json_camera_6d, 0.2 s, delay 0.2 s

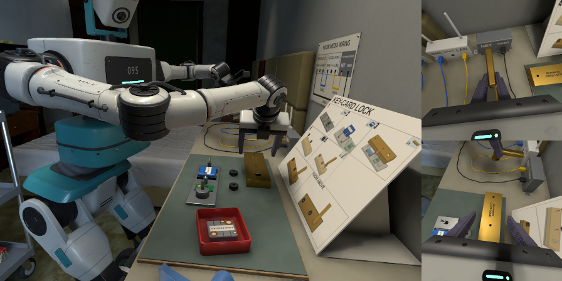R 149 32 787, 3 58 82, 99 7 -9, 92. L 176 -65 1033, 54 82 20, -9 29 -95, 21. Base. Camera 344, 4 -95 -30
{"right": {"position": [0.149, 0.032, 0.787], "rotation": [0.110, -0.813, 0.571, 0.993, 0.070, -0.092], "gripper": 0.092}, "left": {"position": [0.176, -0.065, 1.033], "rotation": [0.840, -0.491, -0.232, -0.092, 0.292, -0.952], "gripper": 0.021}, "base": [0.000, 0.000, 0.000]}

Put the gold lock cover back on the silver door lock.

{"right": {"position": [0.149, 0.068, 0.799], "rotation": [0.098, -0.814, 0.572, 0.995, 0.065, -0.078], "gripper": 0.092}, "left": {"position": [0.176, -0.066, 1.033], "rotation": [0.839, -0.492, -0.233, -0.092, 0.293, -0.952], "gripper": 0.012}, "base": [0.000, 0.000, 0.000]}
